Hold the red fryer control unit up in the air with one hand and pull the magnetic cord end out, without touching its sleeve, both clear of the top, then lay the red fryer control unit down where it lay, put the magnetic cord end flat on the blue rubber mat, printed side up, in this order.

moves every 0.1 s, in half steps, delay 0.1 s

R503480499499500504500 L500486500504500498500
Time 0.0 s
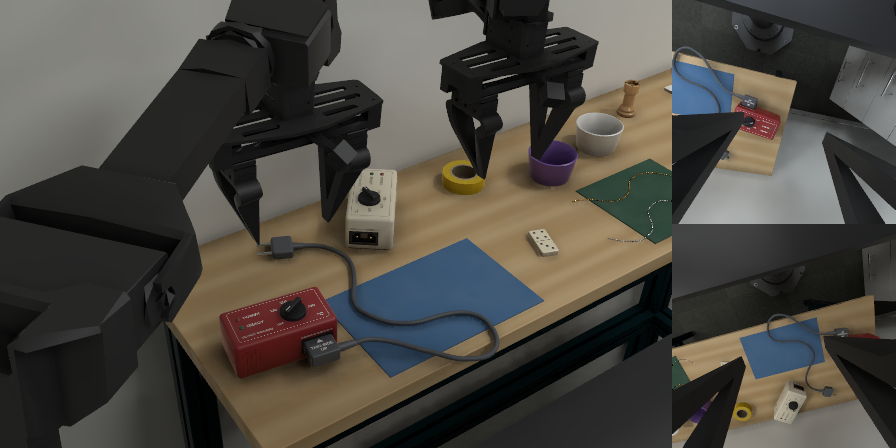C536 R538611421501600500416501446066 L489611396500600499416499446066

R502482501505494503500 L498496506504508498500
R502484501513484502500 L497512515504518498500
R500486500523474499500 L494528527505532496500
R498490499529468496500 L490542532505540496500
R500490500532464495500 L488546535507546497500
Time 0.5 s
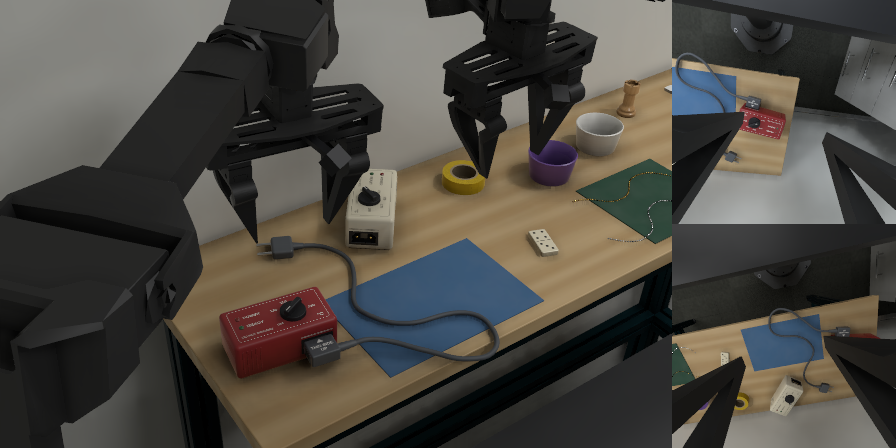C536 R538611422502600507421506439066 L488614398501600500411501455066

R500488500534464497500 L488544535508548496500
R502486501534464497500 L488542535508548496500
R502484501534464497500 L488542535508548496500
R503478502536464498500 L489540534508548496500
R506470502534464499500 L489538534508548496500
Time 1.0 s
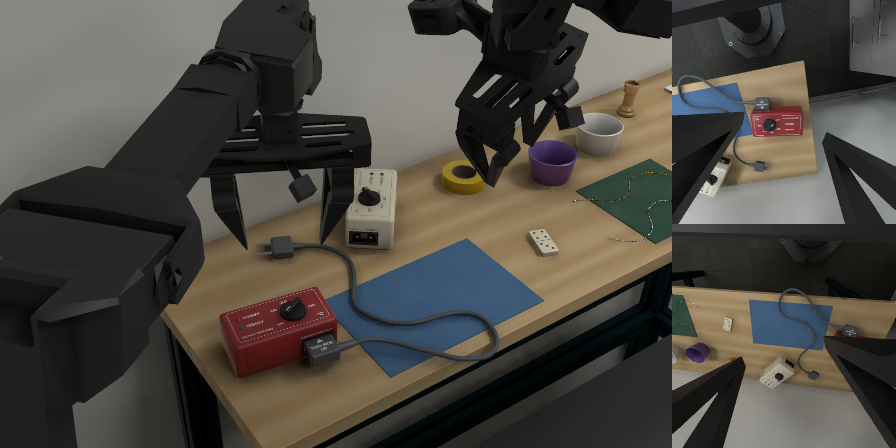C536 R538610423502596530439524425066 L486622405504600504401504488066

R508466503534462499500 L489538534508548496500
R506464502533462501500 L488538535508548496500
R507460505534462504500 L488536538509548494500
R507456505534464504500 L491532542512548494500
R505454506533464505500 L491530545512548494500
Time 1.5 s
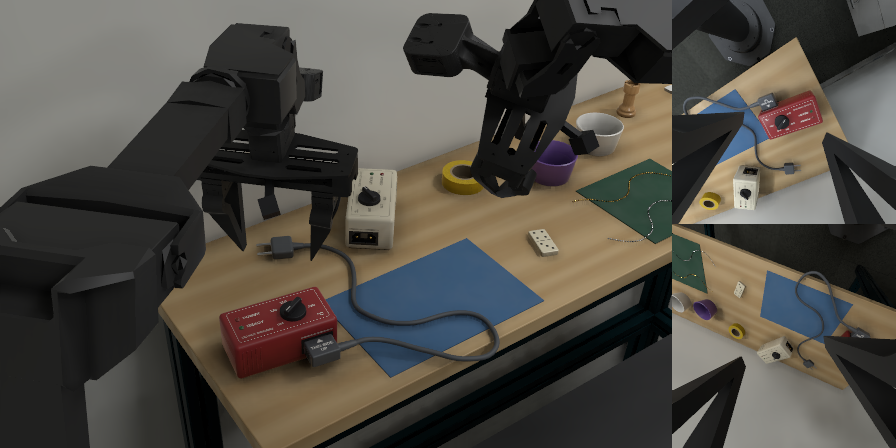C536 R538611423497586551461546420066 L484630411508599507403507522066

R505454506532464503500 L492530543512548496500
R505454506532462503500 L492530543512548496500
R507452505532462503500 L494530544512546496500
R505454503532462503500 L494528544513546495500
R505454503532462503500 L494530544512548494500
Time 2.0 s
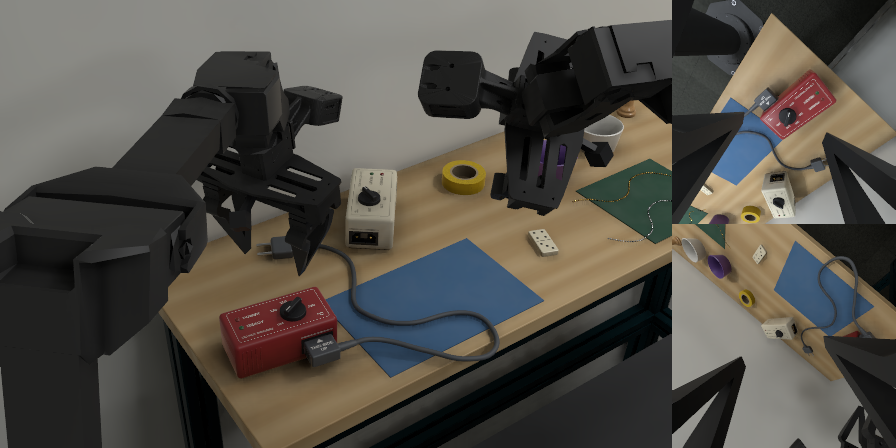C536 R538610424486573567483565426066 L483638418513599508416507554066

R505456503532462503500 L492532543512548494500
R505456503532462503500 L491536542511548495500
R503456502532462503500 L491546535511548495500
R503456502532462503500 L492558526509548497500
R503456502531462504500 L495566518508542496500
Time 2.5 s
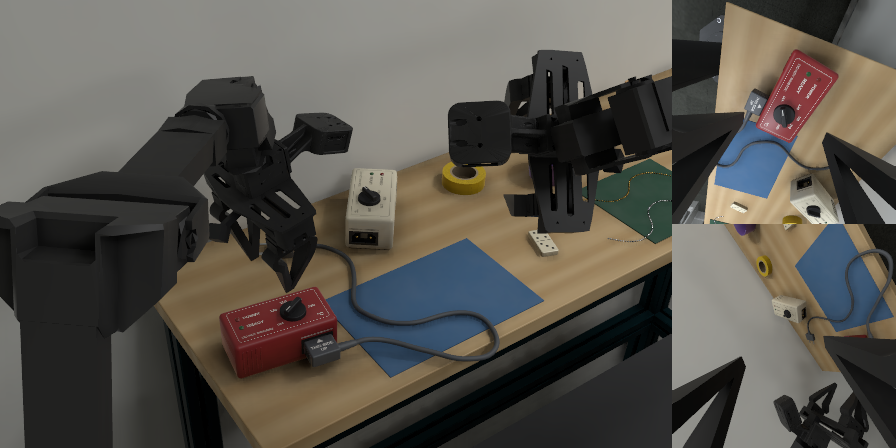C536 R537610424470556577505582443066 L481648424519598507442506581066

R505456503529464503500 L498566511507536497500
R506458502523472506500 L501554503504524498500
R506460502513482506500 L502532501502514497500
R506460502
L499502502
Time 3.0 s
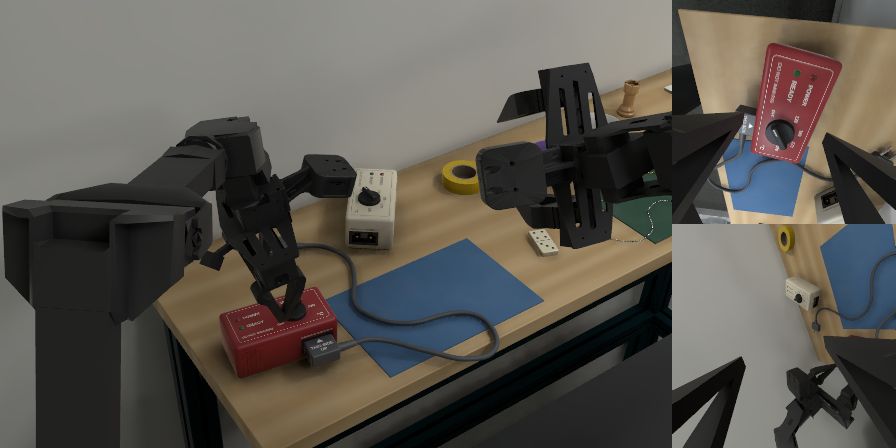C536 R537609424459546579516589457066 L481658425521598505457504590066

R506460502499496509500
L496504502503498499500
L496514502503496502500
L496526502
L496534502503496499500
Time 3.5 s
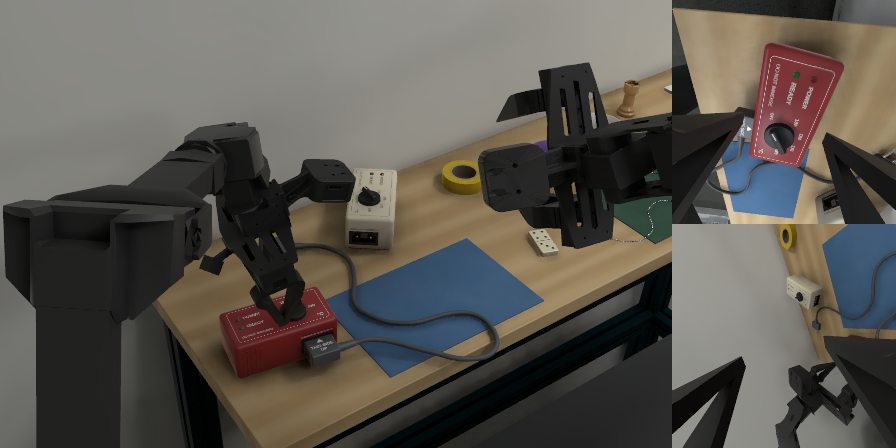C536 R537609424458545579516589457066 L481660425521597506457504590066

L502544501
L502552501
L502556501
L502556501
L502542501
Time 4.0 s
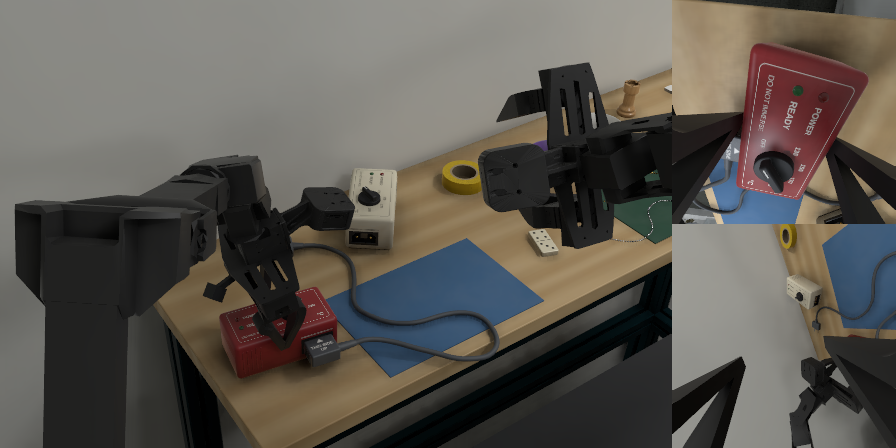C536 R537609424458545579516589457066 L481669425521597507456504590066

L502526501
hold
hold
hold
L502496501502500501460
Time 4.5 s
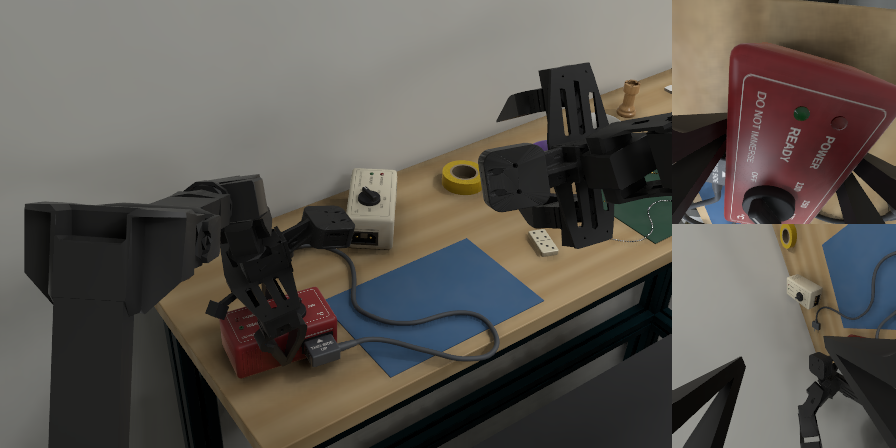C536 R537609424458545579516589458066 L481674425522597507455504589066

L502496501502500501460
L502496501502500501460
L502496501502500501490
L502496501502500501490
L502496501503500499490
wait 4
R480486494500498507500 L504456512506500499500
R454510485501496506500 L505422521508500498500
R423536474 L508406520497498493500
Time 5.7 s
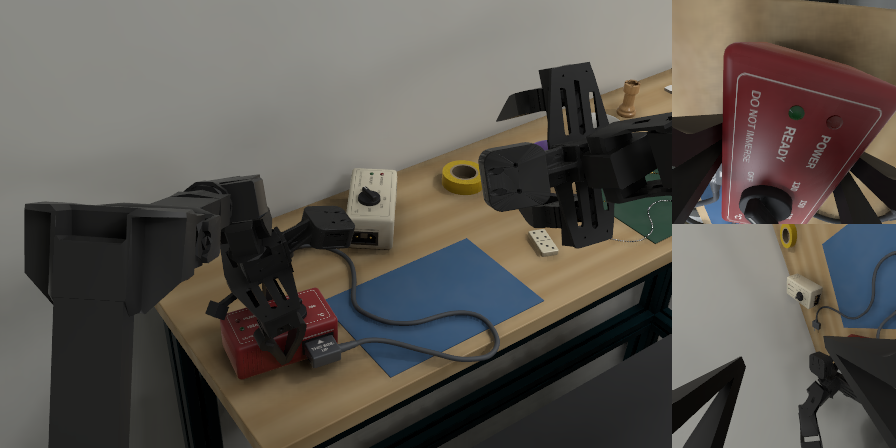C536 R536608424457545578516589457066 L481674425521597506455504589062

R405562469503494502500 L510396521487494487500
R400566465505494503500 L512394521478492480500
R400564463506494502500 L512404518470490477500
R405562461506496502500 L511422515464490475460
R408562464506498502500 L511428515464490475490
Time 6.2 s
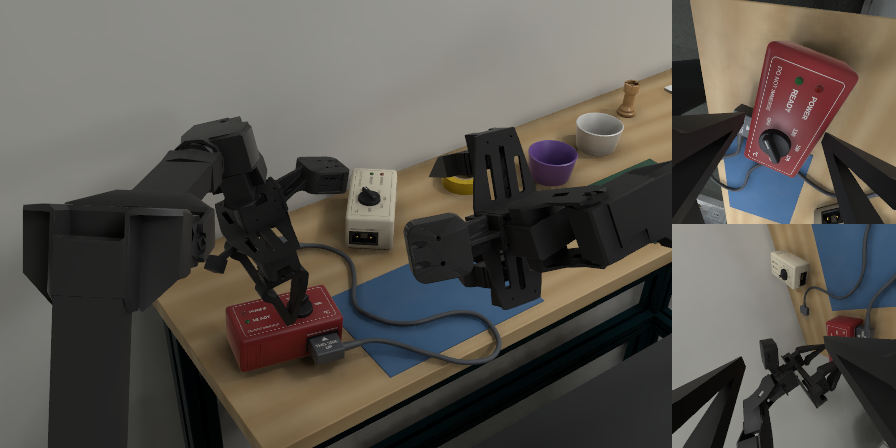C536 R519621417455543578518590461066 L483660427530595493453522586065

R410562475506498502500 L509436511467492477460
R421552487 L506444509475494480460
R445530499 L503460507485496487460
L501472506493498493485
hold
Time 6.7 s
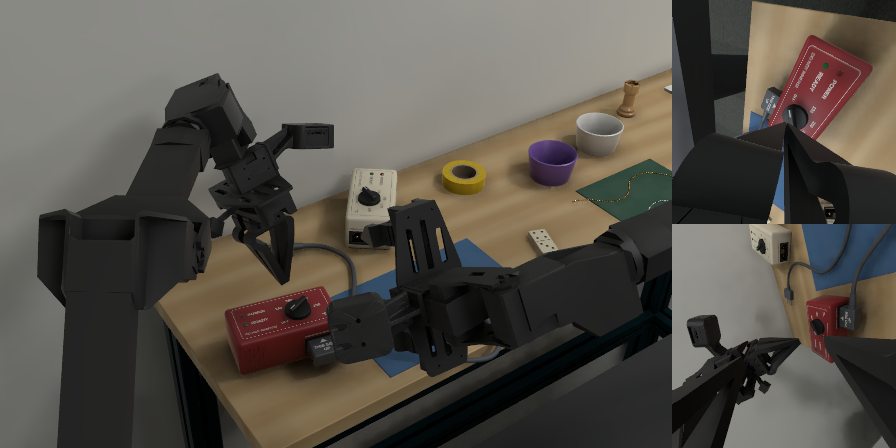C536 R505635412454542578521591464066 L485652427542587475453544576000

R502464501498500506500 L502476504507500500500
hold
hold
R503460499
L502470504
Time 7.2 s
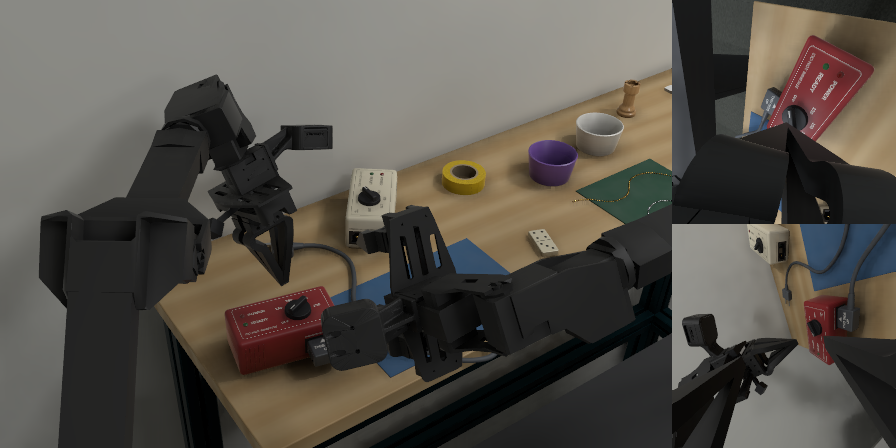C536 R505636412455542579521591464066 L484652428542587475453545576000

R501456498 L502468504512502501540
L501464503521506505540
L500460500532510510540
L497456501545512516535
L494458501551514521500
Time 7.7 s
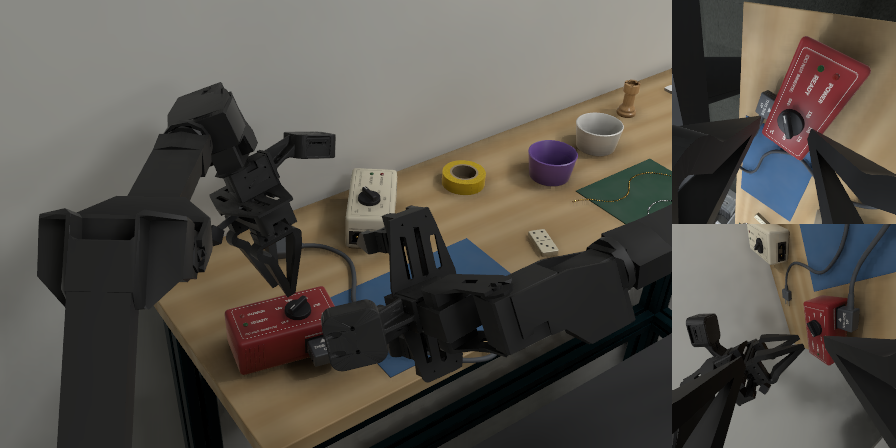C536 R505636412455542579521591464066 L484654427539589478454539580056

L493466503553516522500
L492472502552516523500
L493472503549516521500
L496470502544512518500
L498464503534510511500
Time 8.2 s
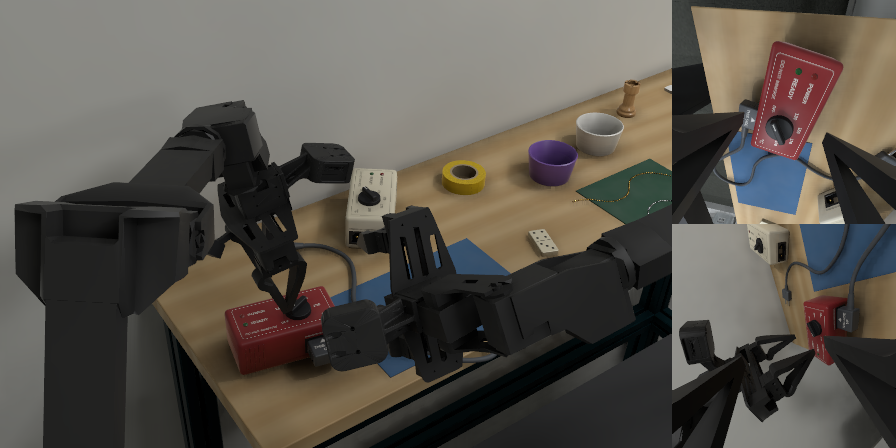C536 R505636412455542579521591464066 L482656427525597501459510591066

hold
hold
hold
L505482503507500500500
L508506503506500499500
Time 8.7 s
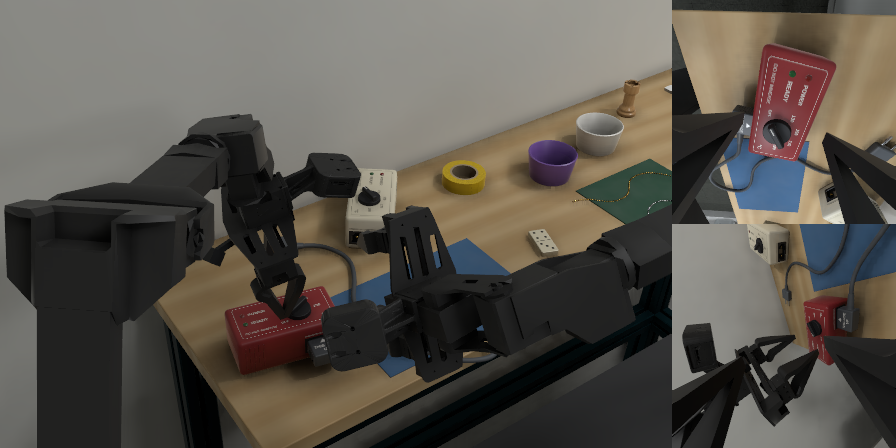C536 R505636412455542579521591464066 L482657426521597507462502592066

L509520504503500499500
L511530502
L509546501
L507556500
L504558501
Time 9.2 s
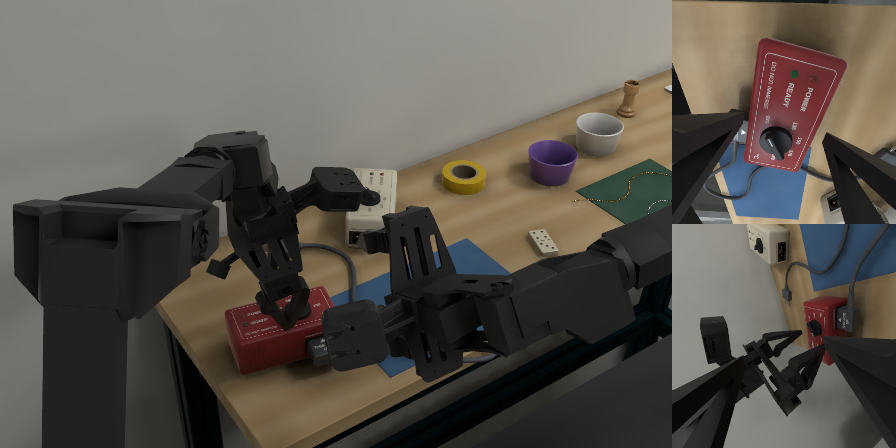C536 R505636412455542579521591464066 L483663427521597508461501592066

L502554501
L502538501
hold
hold
hold
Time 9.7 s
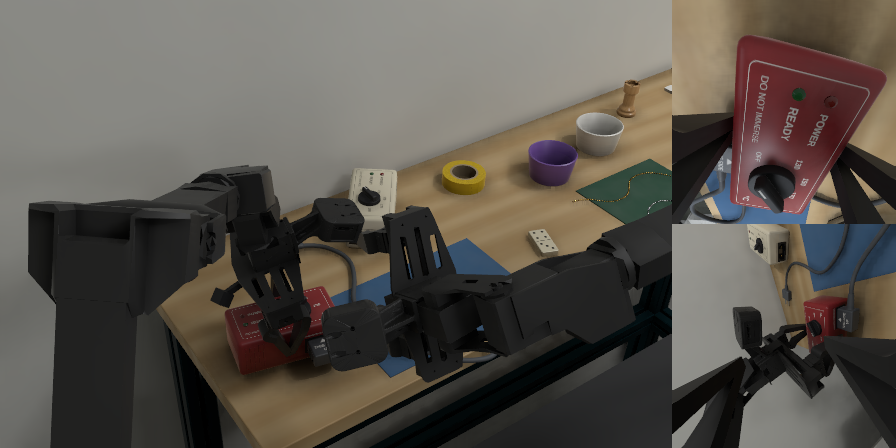C536 R505636412455542579521591464066 L483671427521597508462501592066

hold
L502496501503500499460
L502496501503500499460
L502496501501500498490
L502496501501500498490
L502496501501500498490
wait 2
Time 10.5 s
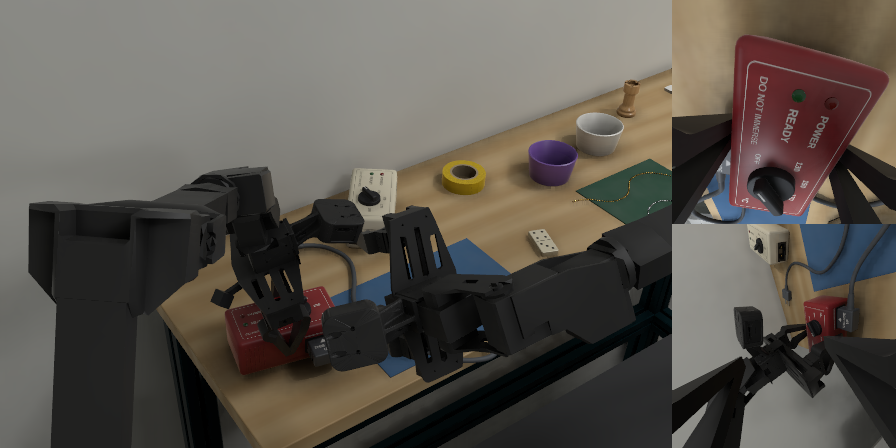C536 R505636412455542579521591464066 L483672427521597508461501592062

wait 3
L503450507507500500500
L505410513510500500500
L506390512502496494500
R500458500 L508376517492494487500
R494462501499498509500 L509372523484488481500
R487466505 L506378523477486477500
R479472510499496509500 L505398521470484477500
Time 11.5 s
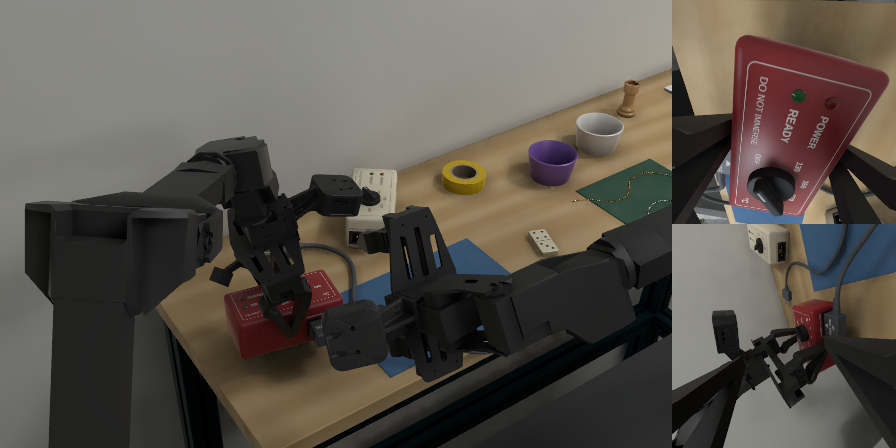C536 R505636412455542579521591464066 L484662426525597500459510591062

R473476515 L504420515465486476500
R473482518 L504430512467486477500
R477486516500498507500 L504438512475490480500
L502450511485492487500
R488482506 L502462508494496491500
